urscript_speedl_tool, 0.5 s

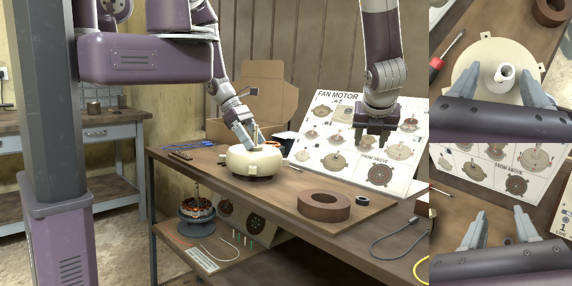R 404 185 799, 24 76 60, 93 0 -37, 46. L 129 234 955, 54 77 -34, -54 0 -84, 68. Base. Camera 352, 0 24 97, 100 -1 0

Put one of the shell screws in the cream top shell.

speedl(in_tool([0.000, -0.001, -0.001, 0.00, 0.00, 0.00]), a=5) # right
rq_move(131) # right
speedl(in_tool([-0.064, 0.005, -0.124, -0.12, -0.15, -0.39]), a=5) # left
rq_move(196) # left
set_base([0.000, 0.000, 0.000])
